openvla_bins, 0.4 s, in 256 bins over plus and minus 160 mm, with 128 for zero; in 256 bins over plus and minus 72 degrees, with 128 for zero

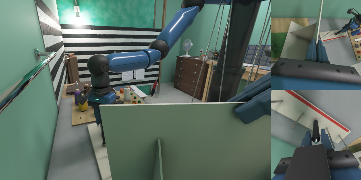R -126 125 539, -1 93 36, 93 14 -33, 29. L 151 26 190, -73 60 33, -4 -52 85, 7. Base. Camera 443, 2 -93 -36

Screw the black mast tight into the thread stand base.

128 128 128 129 52 99 78 128 128 128 128 128 128 0 128 128 128
